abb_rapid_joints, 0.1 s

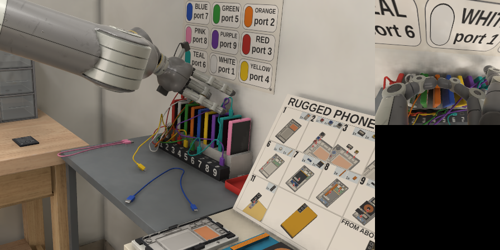R joints 58 107 85 100 42 -82 7, 813 -153 189, 76 -34 -55, -37 -93 5, 0, tips 0 -13 156, 30 110 167, 0 9 158, -30 114 166. Torso joints 913. Base. Camera -263 -810 473, 80 53 -29, 56 -83 4
MoveAbsJ [58.5,106.8,85.4,99.6,41.9,-82.2,7.4], vmax, fine, tool0;
g_MoveTo 0.0;
Set_thumb [0.0,-13.2,156.1];
Set_index [30.3,110.3,167.1];
Set_middle [0.0,9.3,157.6];
Set_ring [-30.3,114.1,165.7];
Set_torso [913.1];
Set_base [0.0,0.0,0.0];

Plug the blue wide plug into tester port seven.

MoveAbsJ [58.5,107.0,85.0,99.0,41.4,-81.3,7.2], vmax, fine, tool0;
Set_thumb [0.0,-10.8,155.9];
Set_index [30.3,103.7,171.4];
Set_middle [0.0,7.4,157.6];
Set_ring [-30.3,106.0,170.8];
